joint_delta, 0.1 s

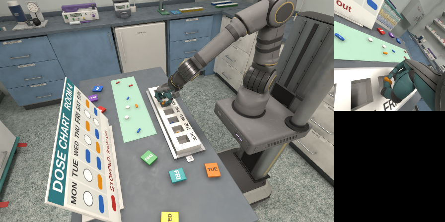R joints -29 4 -34 127 -49 32 84, 443 -99 34, 0 0 -100, 64 -77 0, 3, tips 15 26 90, 15 47 92, 5 38 53. Torso joints 496. Base. Camera 607 486 536, -22 -71 -67, -95 31 -2

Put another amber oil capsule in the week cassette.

R500500500500500500500503t500498500i500501500m500500501 B500500500
